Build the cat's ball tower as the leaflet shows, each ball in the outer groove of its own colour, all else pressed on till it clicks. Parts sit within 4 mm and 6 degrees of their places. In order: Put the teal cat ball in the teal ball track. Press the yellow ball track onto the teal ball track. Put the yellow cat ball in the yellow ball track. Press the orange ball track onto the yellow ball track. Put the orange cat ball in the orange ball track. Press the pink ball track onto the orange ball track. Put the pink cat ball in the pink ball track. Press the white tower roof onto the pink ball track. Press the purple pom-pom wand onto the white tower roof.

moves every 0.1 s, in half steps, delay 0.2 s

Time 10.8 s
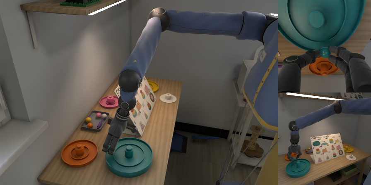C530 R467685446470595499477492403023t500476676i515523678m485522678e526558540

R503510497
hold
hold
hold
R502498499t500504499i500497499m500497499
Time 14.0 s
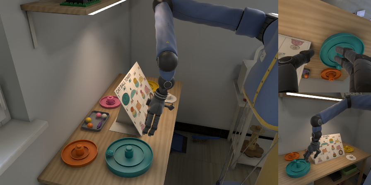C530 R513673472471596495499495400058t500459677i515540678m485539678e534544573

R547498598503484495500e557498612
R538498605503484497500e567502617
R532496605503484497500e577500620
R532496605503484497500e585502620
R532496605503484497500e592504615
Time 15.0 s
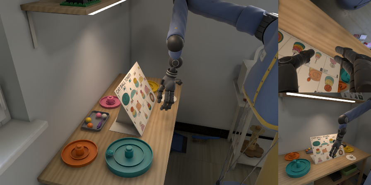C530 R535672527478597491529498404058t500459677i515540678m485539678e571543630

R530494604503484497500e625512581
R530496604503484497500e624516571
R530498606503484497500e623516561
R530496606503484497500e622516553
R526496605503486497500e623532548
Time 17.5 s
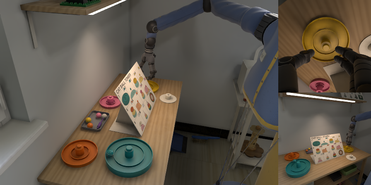C530 R513678628490599490572500431058t500459677i515540678m485539678e620552661

R505542496t500505500i500495500m500495500
R505554496t500505500i500495500e484518497
R503550495t500501500i500499500m500499500
R503542495t500504499i500497500m500497500
R503532497t500502500
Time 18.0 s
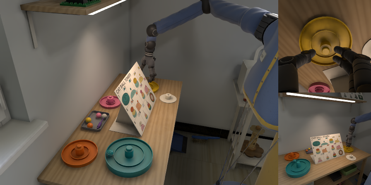C530 R514685628490599490572500431050t500463677i515535678m485535678e618555660

R502514499t500503500m500498500
Rt500499500
Rt500499500
Rt500499500
Rt500501500
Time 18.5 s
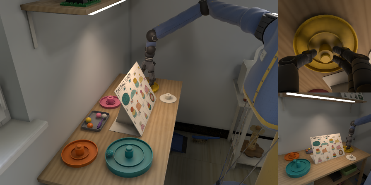C530 R514693628490599490572500431044t500466677i515533678m485533678e616557660

hold
Rt500505500i500495500m500495500
Rt500505500
Rt500505500i500495500m500495500
Rt500504500i500496500m500495500
R501496497t500511497i500492498m500492498
Rt500522491i500483494m500483494
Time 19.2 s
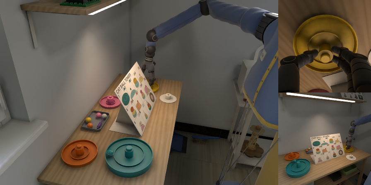C530 R514693628490599490572500431035t500471677i515528678m485529678e616557660

Rt500527488i500479492m500479492
Rt500524491i500481494m500482494
R502486499i500481494m500481494
R503468503502498499500
R510444505502500499500t500523491m500482494
R520422502500502500500t500522491i500482494e530474509
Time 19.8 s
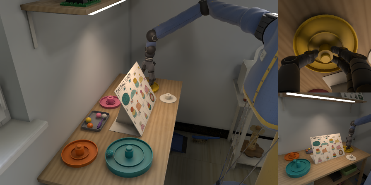C530 R514692628490599490572500431031t500473676i515527678m485527677e616557660

R539414491499506498500t500522492m500482495
R561420474499508498500m500483495
R581438459501510497500
R591454449501510497500
R590470439499512496500
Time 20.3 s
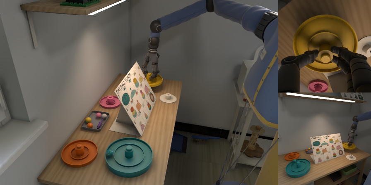C530 R522675627490599491570500428031t500473676i515527678m485527678e628552663

R587484430499514496500t500521493i500483495
R578492418499514496500e528506503
R569496408501514496500e506500500
R551494399499514496500t500520493m500484495e482496495
R534496392499516496500t500519493i500484495e453490490
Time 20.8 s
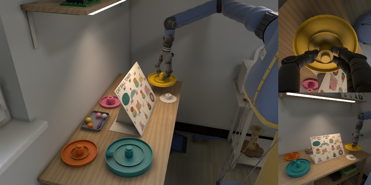C530 R544669611490599493561500421031t500473676i515527678m485527678e643554667

R518498387499516498500t500518493i500485495m500485495e430486485
R503498386499514498500e408484475
R489496388499514498500t500518494i500485496m500486496e395482469
R479496389499516498500e386482461
R472494389500516500500e385482455
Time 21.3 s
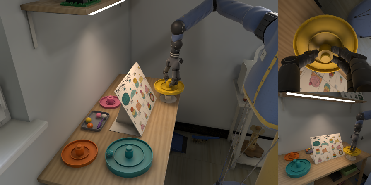C530 R552669583491599495549500413032t500473676i515527678m485527678e627550663

R471496392500516500500e384486447
R471494392500516500500t500517494i500486496e386488440
R470492390498516501500e390488433
R473494391498516501500t500516495m500487496e394492427
R473494391500518500500e394494419
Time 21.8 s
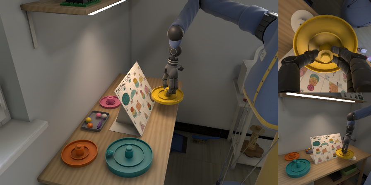C530 R545668555491600497536500407032t500473676i515527678m485527678e594545648

R473492391501518502500i500487496e398496413
R475492390499516503500e408496410
R477492390499516503500e413496406
R477492390499516503500e418498403
R475492390501516502500e424498401
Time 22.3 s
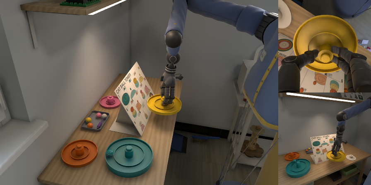C530 R537668526490599498520501402032t500473676i515527678m485527678e565542624

R475492390501516502500e429502399
R473492391499516503500e437502396
R473492391499516503500e443502396
R469492392499516503500e450506398
R462492395499516503500e456500397
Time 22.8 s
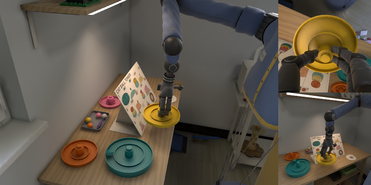C530 R531667497489599500505501400032t500473676i515527678m485527678e544540595

R451492402499514503500e465470392
R440492406499514503500e472466394
R432492413499514503500e477488409
R424492422499514503500e480508425
R418494430499512503500e482512432
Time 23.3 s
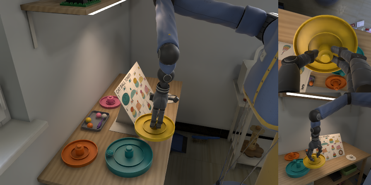C530 R519666471488599502491501400032t500473676i515527678m485527678e533535565

R416496437499510503500e485514433
R423500445499510503500e487518441
R433506455499508503500e490520449
R448516464499506503500
R469524476
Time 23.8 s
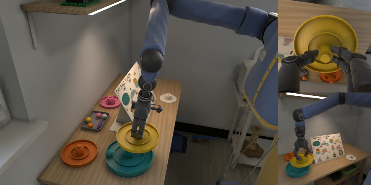C530 R498665452488599503479501402032t500473676i515527678m485527678e528538546

R486524490t500515495m500488497
R495510497
R502500499501500502500
hold
R503496497
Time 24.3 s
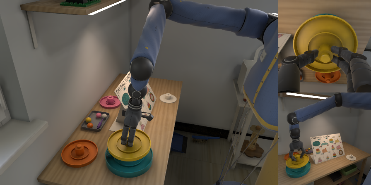C530 R490671447488599503477500403032t500473676i515527678m485527678e527543539

hold
R501498497i500488496
R499504498498500501500
R499512498t500514495
R499518498
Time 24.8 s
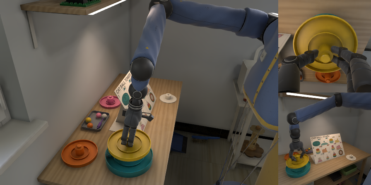C530 R490671447487599503477500403032t500473676i515527678m485527678e527543539

R501520497
R501518497
R501518497
R502520499
R502522499t500516494i500488496m500488496
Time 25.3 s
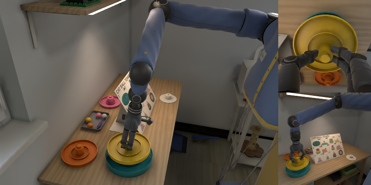C530 R490676447487599503477500403032t500472676i515527678m485527678e526547539

R502526499t500518494i500487496m500487496e498516494
R502532499500500500500t500521492i500484495m500484495
R501530497t500526490i500480494m500481494
Rt500529488i500479493m500479493
R502526499t500531488i500477493m500478493
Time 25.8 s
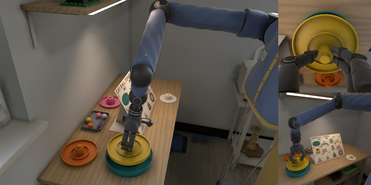C530 R490678447486599502476499403031t500472675i515525676m485526677e526548538

Rt500531487m500477492
R502524499
R502516499
R502506499
R501498497
R501490497
hold
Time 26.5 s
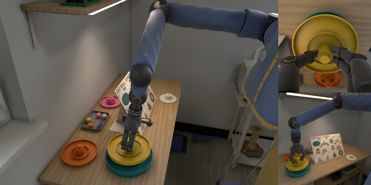C530 R490678447487599502477499403030t500473675i515525677m485526677e526548539

hold
R502494499t500524491i500482494m500483494
Rt500508498i500494499m500494499
R501496497t500499500i500501500m500501500
Rt500498500i500502500m500502500
Rt500497500i500503500m500503500
R502492499t500497500i500504500m500504500
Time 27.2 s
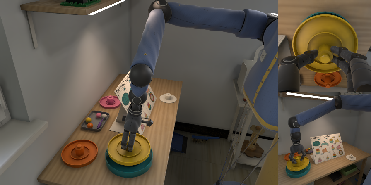C530 R490678447487599502477499403033t500471676i515526678m485527678e526548539

R501476497
R501456497i500503500
R496432499t500499500i500503500m500502500e506460504
R487416506t500498500m500502500e508448506
R466420524e510452518
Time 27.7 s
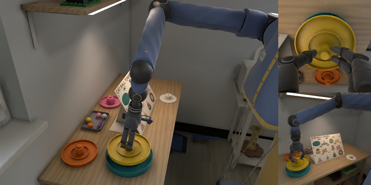C530 R490673447487599502477499403042t500467676i515531678m485531678e527545540

R442436542e509468529
R423462554500500500500m500501500e507482529
R416486559
R413504562499498503500
R412514560
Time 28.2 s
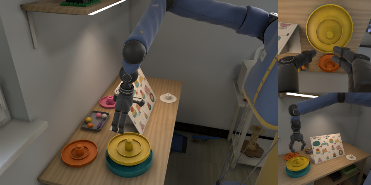C530 R478656454486599502477499403046t500465676i515533678m485533678e529533546

R414518559497498505500e497524518
R415520557498498507500e498522513
R417522561498498507500i500501500e498526513
R420526564498498507500e499530515
R424526571498496507500
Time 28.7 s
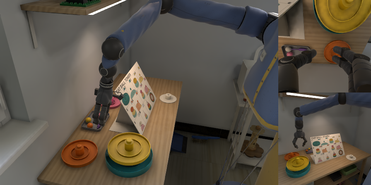C530 R454660471485599500478497402046t500465676i515533678m485534678e529537551

R434528574496496508500
R445528583496496508500
R454528591494494508500
R465528593494494508500e514524563
R475532590494496508500
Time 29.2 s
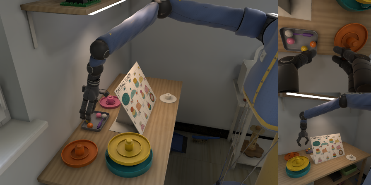C530 R435667490481598497481493402046t500465676i515534678m485534678e530544559

R483532577494496508500
R491534562496496506500
R497532543497496505500
R502530527
R504516513499500503500
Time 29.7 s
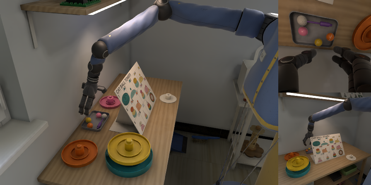C530 R427676512475597491487487402046t500465676i515534678m485534678e533550574

R503504503
hold
hold
R504514499t500503500i500497500m500497500
R506532498t500504500i500496500m500496500e494522487
